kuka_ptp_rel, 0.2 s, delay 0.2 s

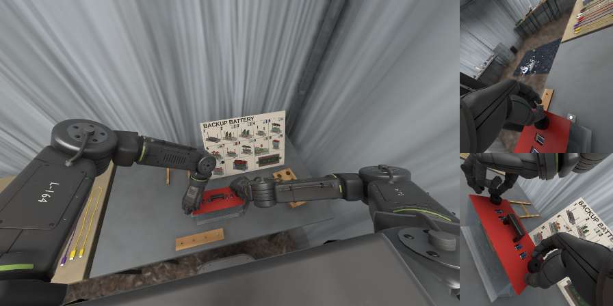R joints 43 49 -90 125 9 -62 67, 371 -90 144, 1 0 -100, 91 42 1, 30, tips 12 17 105, 20 60 105, 5 60 105, -8 34 56, -18 33 50. L joints 85 8 -129 87 112 -80 -146, 362 88 145, 0 0 -100, 80 -60 0, 6, tips 18 -41 98, 20 -60 105, 5 -60 105, -8 -33 56, -18 -33 50. Torso joints 872. Base. Camera 120 -7 755, 60 -12 -79, -19 -98 0

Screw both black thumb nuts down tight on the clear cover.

R: PTP_REL {A1 0.03, A2 0.31, A3 0.03, A4 -0.64, A5 0.15, A6 0.93, A7 -0.22}
R: GRIP(30.1)
L: GRIP(56.3)
L: SET_thumb({thumb_x -1.4, thumb_y -1.9, thumb_z 0.5})
